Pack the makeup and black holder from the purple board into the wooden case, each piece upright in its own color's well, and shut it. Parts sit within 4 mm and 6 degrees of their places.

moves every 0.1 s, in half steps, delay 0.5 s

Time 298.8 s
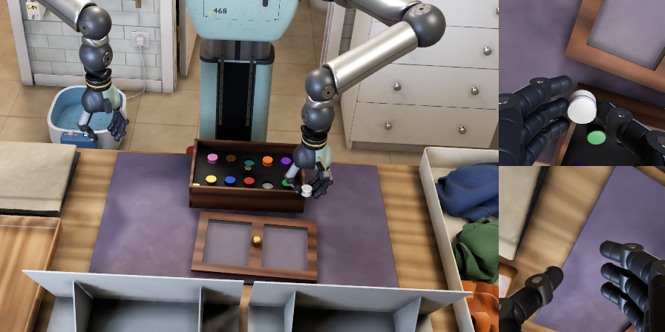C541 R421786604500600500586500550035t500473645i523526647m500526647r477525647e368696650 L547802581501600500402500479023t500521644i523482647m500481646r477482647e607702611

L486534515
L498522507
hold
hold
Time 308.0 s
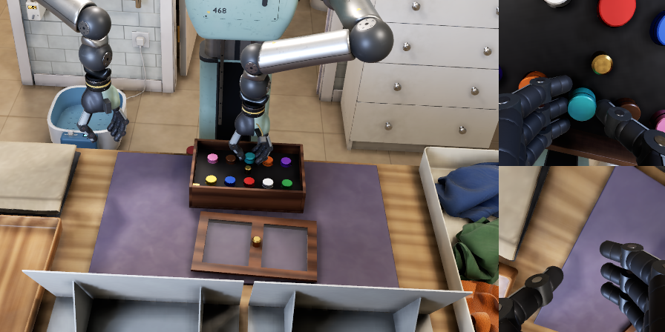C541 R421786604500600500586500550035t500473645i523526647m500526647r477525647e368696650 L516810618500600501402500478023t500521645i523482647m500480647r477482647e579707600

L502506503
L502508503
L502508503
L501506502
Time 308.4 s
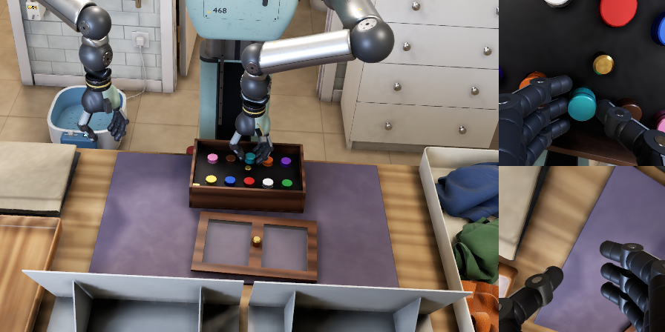C541 R421786604500600500586500550035t500473645i523526647m500526647r477525647e368696650 L516811618500600500402500479023t500521645i523482647m500480647r477482647e579707600

hold
Lt500500499m500502499
Lm500504498
Lm500505498
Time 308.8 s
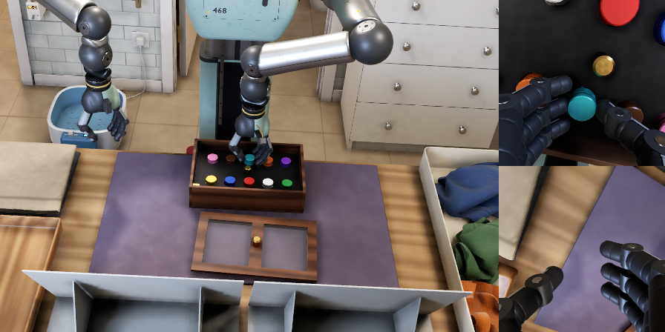C541 R421786604500600500587500550035t500473645i523526647m500526647r477525647e368696650 L516813618500600500402500479023t500521645i523482647m500480647r477482647e579708600

Ri500499500m500499500r500499500 Lt500499500m500505498
Lt500499500m500501500
Lt500499500m500499501
Lt500499500i500499500m500498501r500499500
Lt500501500i500498500r500498500
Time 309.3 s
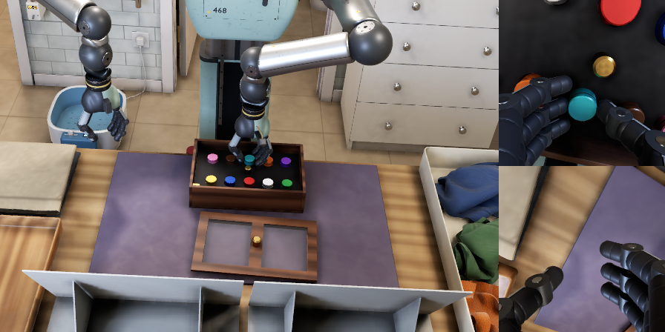C541 R421786604500600500586500550035t500473645i523526647m500526647r477525647e368696650 L516813618500600500402500479025t500523645i523482647m500480647r477482647e579709600

Lm500498500
Lt500504500i500496500m500495500r500496500
Lt500506500i500494500m500492500r500493500
Lr500494500
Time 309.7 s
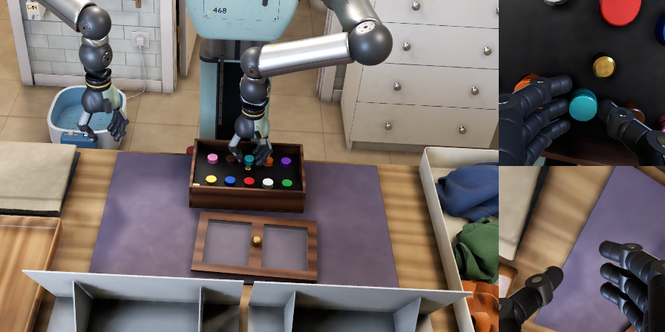C541 R421786604500600500586500550034t500473645i523525647m500525647r477525647e368696650 L516813618500600500402500479026t500523645i523482647m500480647r477482647e579708600

Lm500494500
R506500501 Lt500501500r500499500
R524504489
R548510477 Lm500499500
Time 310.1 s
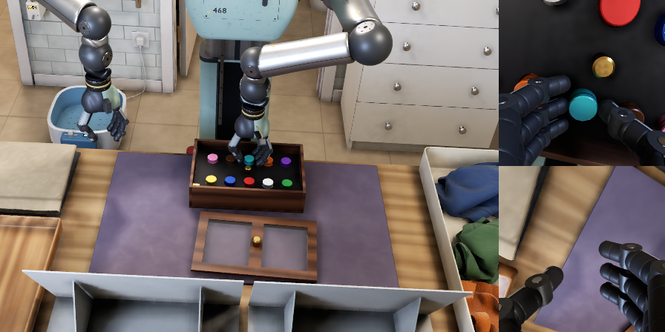C541 R421786604500600500586500550034t500473645i523525647m500525647r477525647e368696650 L516813618500600500402500479030t500525645i523479647m500478647r477479647e579708600

R577518462 Lm500501500
R594524452500500497500e568484404 Lm500502500
R603526448 L503496500t500499500
R603528448 L504490502m500502500
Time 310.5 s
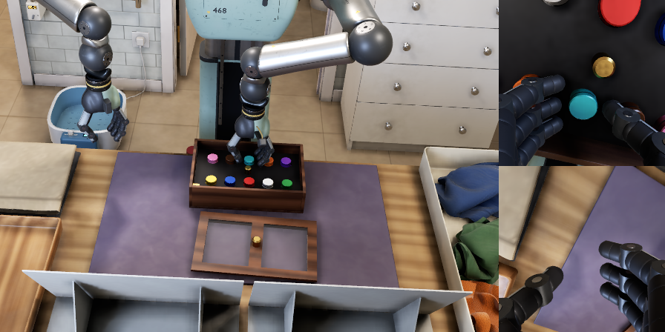C541 R422786604500600500587500550034t500473645i523525647m500525647r477525647e369696648 L516813618500600500402500479039t500529645i523475647m500472647r477475647e579709600

R608528447500498497500 L504474502
R608528447 L511460502500498500500t500499500
R606528448e602514429 L538454497500490500500t500499500
R608528447499500498500e608516437 L566452491500482500500
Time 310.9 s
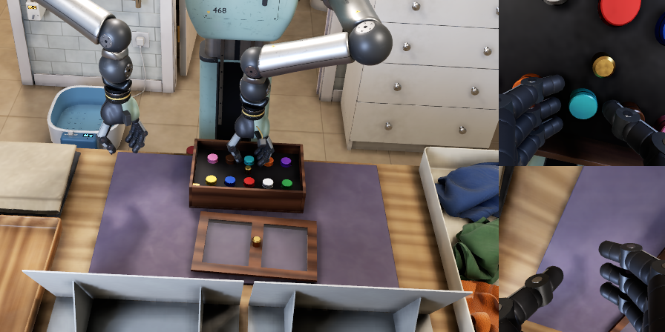C541 R438791594500600501587499550034t500473645i523525647m500525647r477525647e383693628 L516813618500600500402500479038t500529645i523475646m500473647r477475647e579708600

R609526446e608522447 L595452484500476500500e608460537
R609528446499500498500e609528456 L613456480500472500500e625464554
R605528446e611530464 L620464480500470500500e629474568
R602528446500500497500e614532472 L621468482502468499500
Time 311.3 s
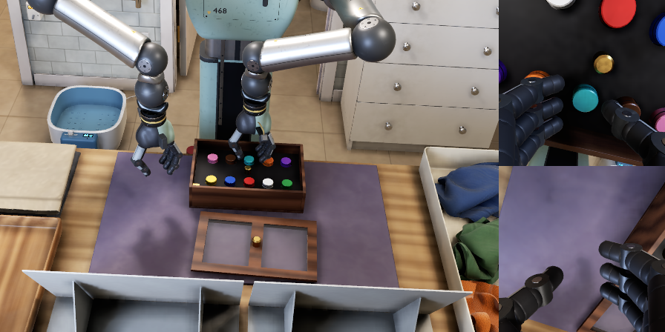C541 R461797582501600501586498551034t500473645i523525647m500525647r477525647e404696611 L518807618500600500403500477036t500528645i523475646m500474647r477475647e584703602

R602530446 L622470479500468497500e617482590
R599530448 L620474480500468497500e598478594
R593528450 L622474479499468498500e587490600
R579524456499500498500 L619476478499468498500e579508598
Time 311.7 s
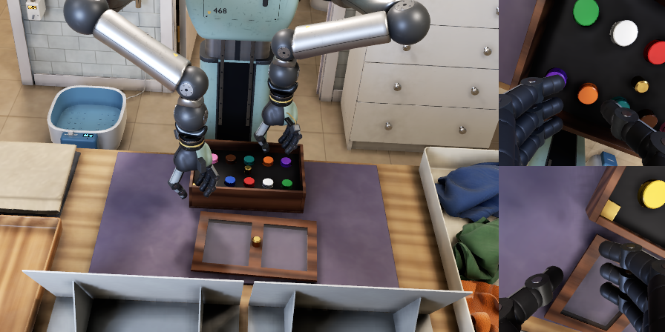C541 R482803571502600502586498551034t500473645i523525647m500525647r477525647e422699602 L536798614499600500408499462035t500528645i523475646m500474647r477475647e602697609

R560520467 L620480480500468497500e563518590
R540516477 L619480478500468497500e551522584
R518506487 L607482480500470497500e540522570
R502500496 L594486485500474497500e524518552
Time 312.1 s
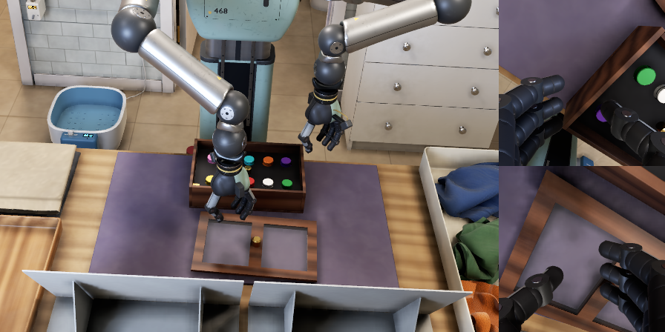C541 R507811558503600503586496551034t500473645i523525647m500525647r477525647e455708599 L566791609499600500421500438035t500528645i523475646m500474647r477475647e632692635

L576492488500478497500
L553496490499484498500
L526496495
hold
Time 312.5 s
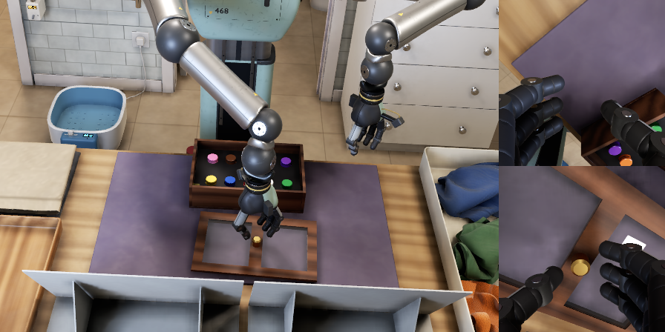C541 R520815551503600503586496551034t500473645i523525647m500525647r477525647e472714602 L592787605499600500438499421035t500528645i523475646m500474647r477475647e644697654

L498498501
hold
hold
hold
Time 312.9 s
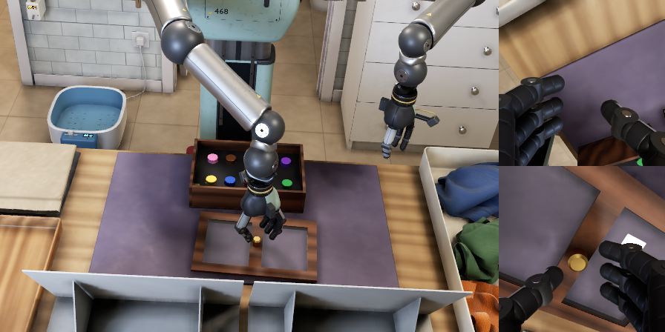C541 R520815551503600502586496551034t500473645i523525647m500525647r477525647e471714602 L608786602499600500450500413035t500528645i523475646m500474647r477475647e647700661

R496498505 L497498502
hold
R495498504
L497496502
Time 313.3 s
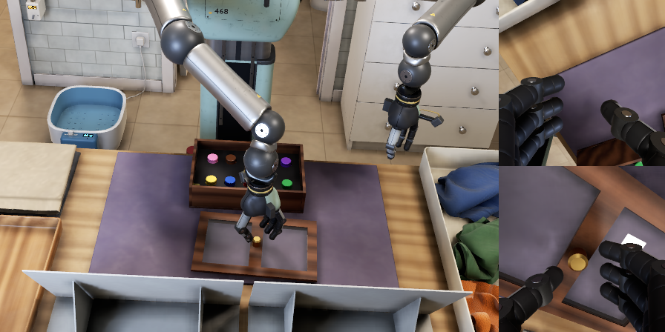C541 R520815551503600502586496551034t500473645i523525647m500525647r477525647e471714602 L608786602500600500450500413035t500528645i523475646m500474647r477475647e647700661

hold
hold
R495504504 L497498502
R494512502
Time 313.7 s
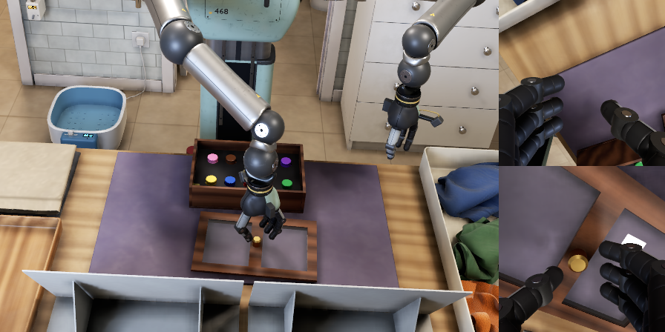C541 R520815551503600502586496551034t500473645i523525647m500525647r477525647e471714602 L608786602500600500450500413035t500528645i523475646m500474647r477475647e647700661

R494518502
R496520505
R498516504
R497510502
R497506502
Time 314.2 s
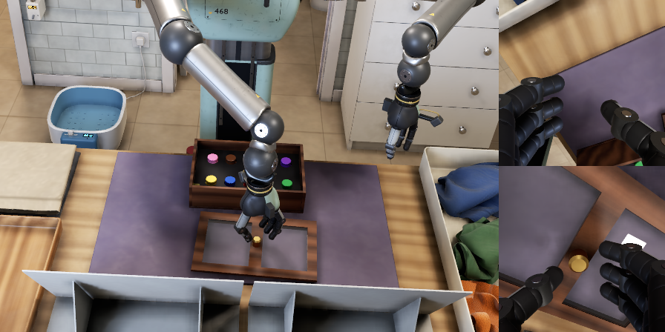C541 R519816551503600502586496551034t500473645i523525647m500525647r477525647e471715602 L608786602500600500450500413035t500528645i523475646m500474647r477475647e647700661

hold
hold
hold
Rt500509501i500490500m500490500r500490500
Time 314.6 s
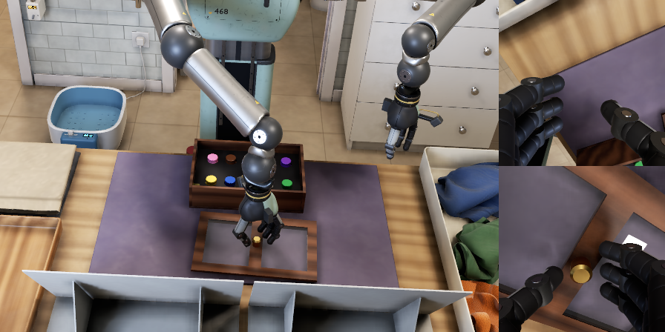C541 R519820551503600502586496551034t500473645i523525647m500525647r477525647e472718602 L608786602500600500450500413035t500528645i523475646m500474647r477475647e647700661

hold
Rt500508500m500491499
hold
Rt500503500m500496499
Rt500505499m500494499
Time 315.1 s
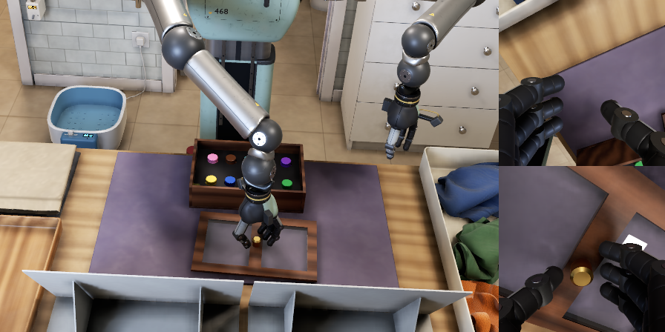C541 R519821551503600502586496551032t500474645i523523647m500524647r477523647e472718602 L608786602500600500450500413035t500528645i523475646m500474647r477475647e647700661

Rt500506499m500492498
Rt500507498m500490497
Rt500508497m500489496
Rt500508496m500487495
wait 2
R498488504
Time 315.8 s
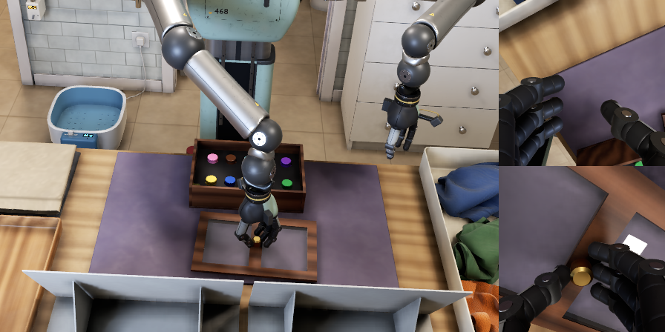C541 R519821551503600502586496551017t500482645i523515647m500516647r477515647e472718602 L608786602500600500450500413035t500528645i523475646m500474647r477475647e647700661

R498480504
R497468502
R497462502
R497468502
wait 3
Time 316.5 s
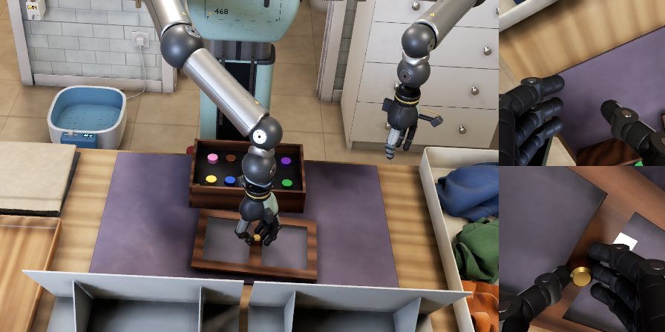C541 R519819551503600502586496551017t500481645i523515647m500516647r477515647e471717602 L608786602500600500450500413035t500528645i523475646m500474647r477475647e647700661

R498472504
R498444507
R496426518
R494426535502498499500
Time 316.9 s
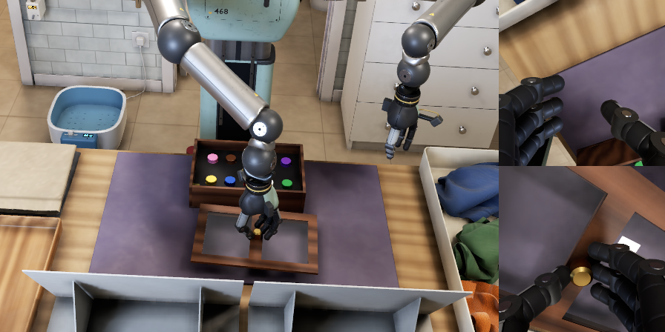C541 R519814551503600502586496551017t500481645i523515647m500516647r477515647e470714601 L608786602500600500450500413035t500528645i523475646m500474647r477475647e647700661

R491436554
R490450570502498499500e445458496
R490466580502498499500
R491476584500498497500
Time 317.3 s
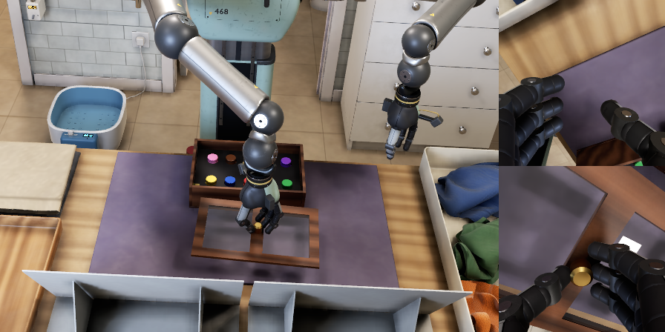C541 R519805552503600502586496551017t500481645i523515647m500516647r477515647e466707600 L608786602500600500450500413035t500528645i523475646m500474647r477475647e647700661

R492484586500498497500
R491490584502498499500
R490496587502498499500e476496501
R490502587502498499500e482482503
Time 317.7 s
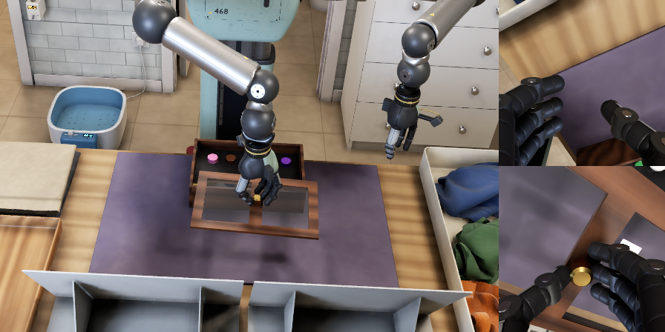C541 R518795563504600502585495552017t500481645i523515647m500516647r477515647e456700599 L607786602500600500450500413035t500528645i523475646m500474647r477475647e647700661

R489504586503496498500e488484504
R489510586e488500501
R492514579
R492520569502498499500
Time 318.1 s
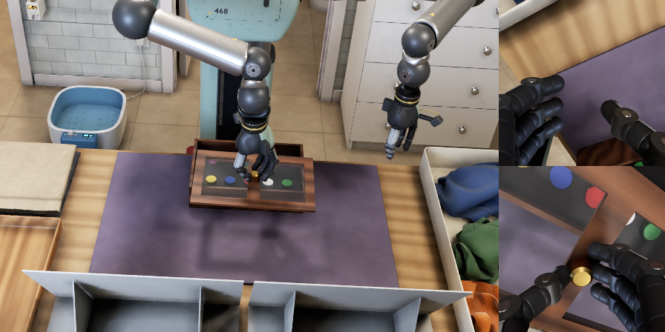C541 R516793584506600502585494553017t500481645i523515647m500516647r477515647e444697599 L608786602500600500450500413035t500528645i523475646m500474647r477475647e647700661

R495526546
R495528524
R497516510
hold
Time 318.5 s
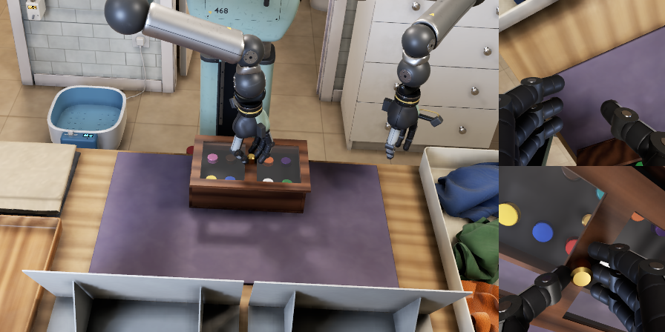C541 R514795602507600503584493554017t500481645i523515647m500516647r477515647e441696599 L608786602500600500450500413035t500528645i523475646m500474647r477475647e647700661

hold
hold
hold
hold
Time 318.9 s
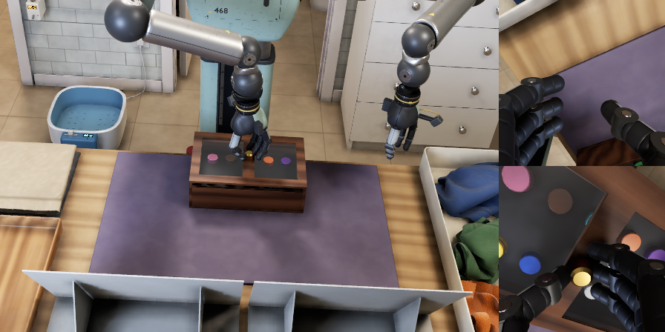C541 R513801608507600504583492555017t500481645i523515647m500516647r477515647e441701599 L608786602500600500450500413035t500528645i523475646m500474647r477475647e647700661

R500498500
hold
R498496501
hold
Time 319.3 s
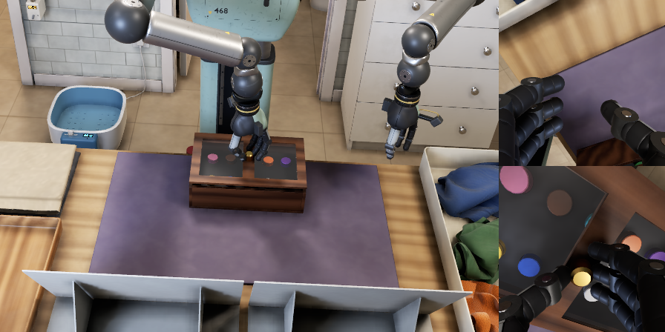C541 R513801608507600504583492555017t500481645i523515647m500516647r477515647e441701599 L608786602500600500450500413035t500528645i523475646m500474647r477475647e647700661

hold
R497498502
R497500502
R497502502500502500500
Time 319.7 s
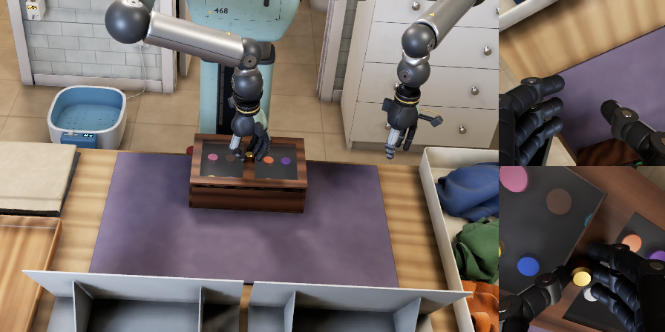C541 R514801608507600504583492555017t500481645i523515647m500516647r477515647e442701599 L608786602500600500450500413035t500528645i523475646m500474647r477475647e647700661

R497504502
R497504502
R497504502
R498506501
R500506503
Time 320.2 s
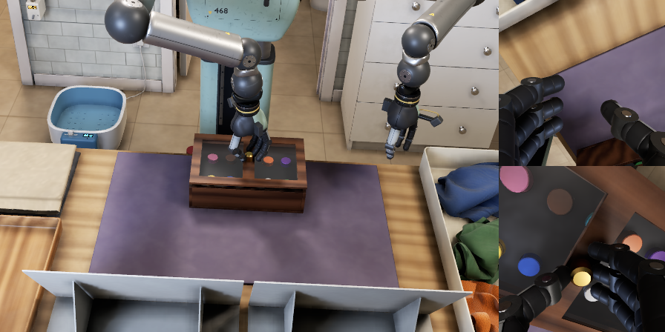C541 R513801608507600504583492555017t500481645i523515647m500516647r477515647e441701599 L608786602500600500450500413035t500528645i523475646m500474647r477475647e647700661

R498504504
R497502502
hold
R498498501
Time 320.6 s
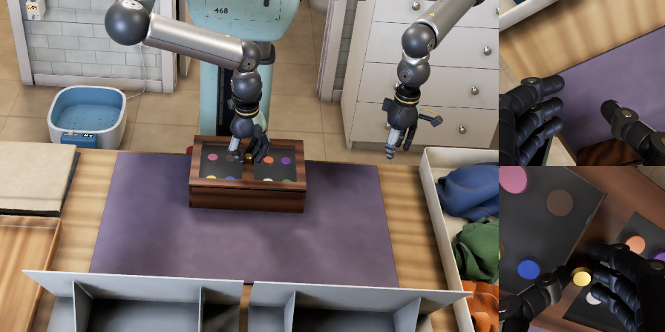C541 R513803608507600504584492554017t500481645i523515647m500516647r477515647e441702599 L608786602500600500450500413035t500528645i523475646m500474647r477475647e647700661

hold
hold
R498500501t500501500m500499500
Rt500500501m500499500
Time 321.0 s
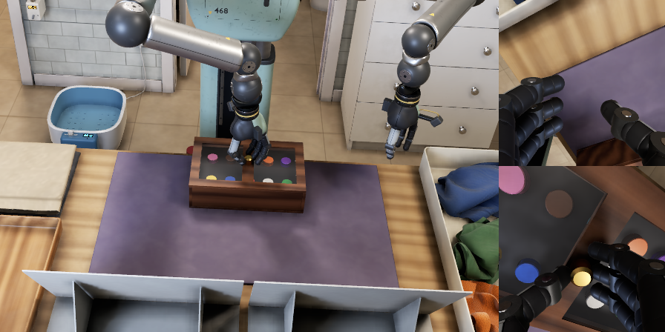C541 R513804608507600504584492554016t500482645i523515647m500516647r477515647e442703599 L608786602500600500450500413035t500528645i523475646m500474647r477475647e647700661

Rt500499500i500501500m500501500r500501500
hold
Rt500499499i500502500m500501499r500502500
Rt500498500i500502500r500502500
Rt500494500i500506500m500505500r500506500
Rt500489500i500510500m500509500r500510500
Rt500485500i500512500m500511500r500512500
Rt500487500i500512500m500511500r500512500
Rt500486500i500512500m500511500r500512500
Rt500484500i500512500m500511500r500512500
Rt500481500i500512500m500511500r500512500
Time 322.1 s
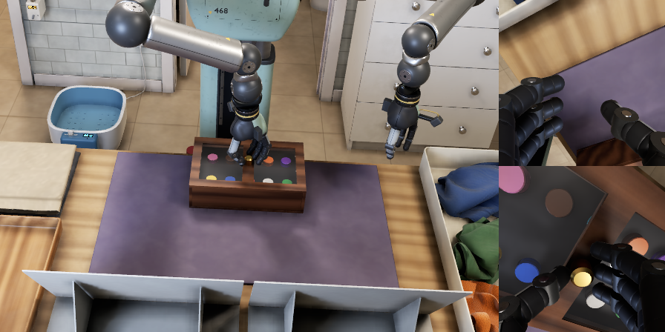C541 R513805608507600504584492554025t500478645i523519647m500520647r477519647e442703599 L608786602500600500450500413035t500528645i523475646m500474647r477475647e647700661

Rt500483500
Rt500487499
hold
hold
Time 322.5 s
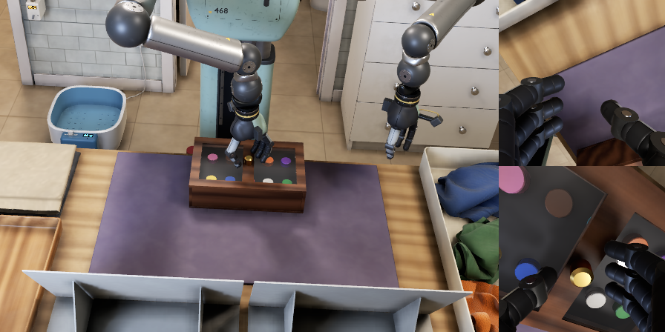C541 R513804608507600504584492554052t500464644i523533647m500533647r477533647e442703599 L608786602500600500450500413035t500528645i523475646m500474647r477475647e647700661

Rt500499500
Rt500502501
Rt500504501
R497496502t500505501
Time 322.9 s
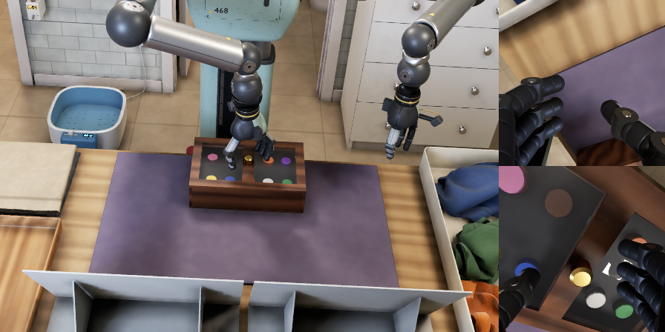C541 R513804608506600504584492554077t500447644i523543647m500542647r477543647e442703599 L608786602500600500450500413035t500528645i523475646m500474647r477475647e647700661

R500492503t500506501
R497480502t500506501
R495462504t500506500
R478444504t500505500e479458508
R452428506497500502500
R424424509496500505500
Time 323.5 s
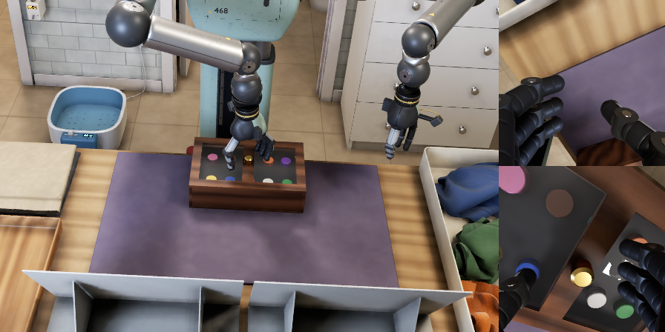C541 R513804608506600504584492554077t500447645i523543647m500542647r477543647e442703599 L608786602500600500450500413035t500528645i523475646m500474647r477475647e647700661

R404430512498500507500e422426533
R398442511498500507500e418426541
R404454512496500505500e421450542
R423472510498500504500
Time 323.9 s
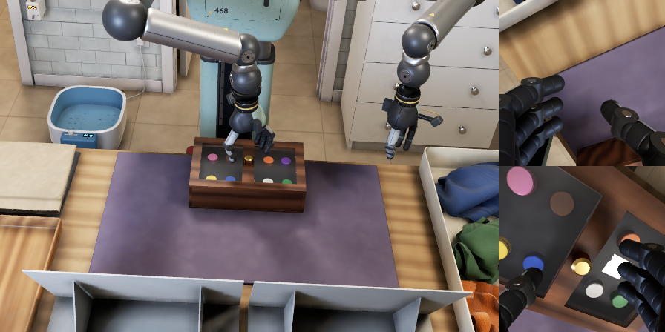C541 R512797608507600504584492554071t500454645i523543647m500542647r477543647e439697599 L608786602500600500450500413035t500528645i523475646m500474647r477475647e647700661

R440484507499500506500
R462492503
R485496504
hold
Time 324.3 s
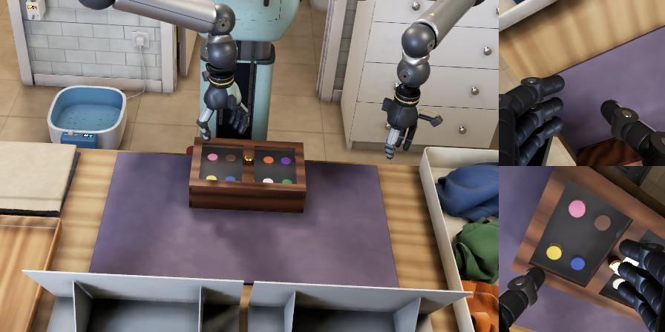C541 R490781610503600501584497554070t500455645i523543647m500542647r477543647e418681609 L607786602500600500450500413035t500528645i523475646m500474647r477475647e647700661

hold
R498500501
hold
hold
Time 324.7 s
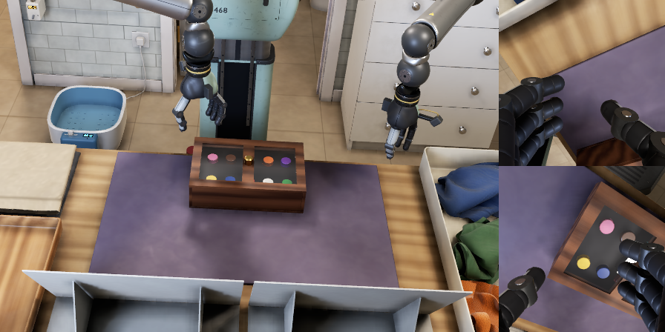C541 R479777611500600500584500554070t500455645i523543647m500542647r477543647e411679612 L607786602500600500450500413035t500528645i523475646m500474647r477475647e647700661

R497500502
hold
R498500501
hold
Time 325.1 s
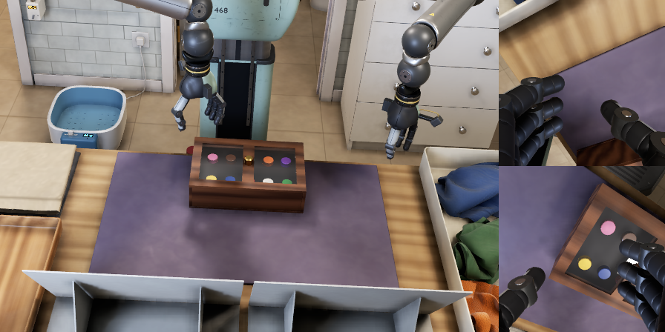C541 R479778611500600500584500554070t500455645i523543647m500542647r477543647e411679612 L608786602500600500450500413035t500528645i523475646m500474647r477475647e647700661

hold
hold
hold
hold
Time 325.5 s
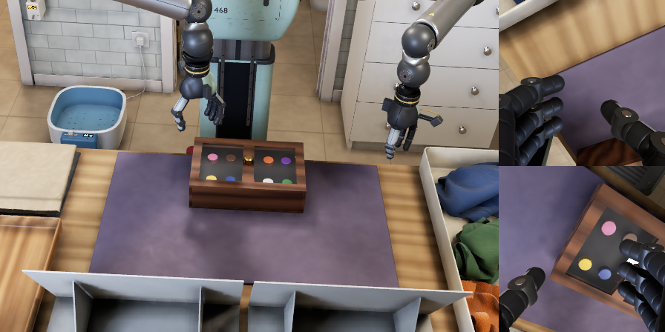C541 R479778611500600500584500554070t500455645i523543647m500542647r477543647e411679612 L608786602500600500450500413035t500528645i523475646m500474647r477475647e647700661

hold
hold
hold
hold
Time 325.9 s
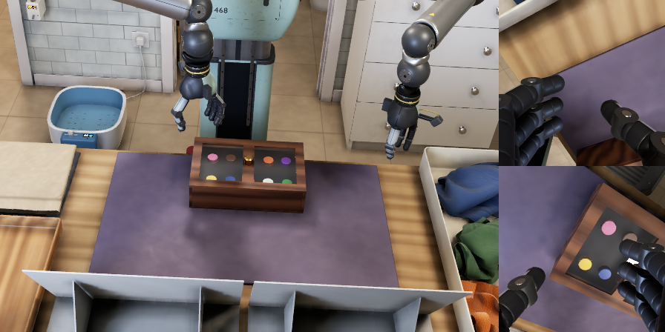C541 R479778611500600500584500554070t500455645i523543647m500542647r477543647e411680612 L608786602500600500450500413035t500528645i523475646m500474647r477475647e647700661

done
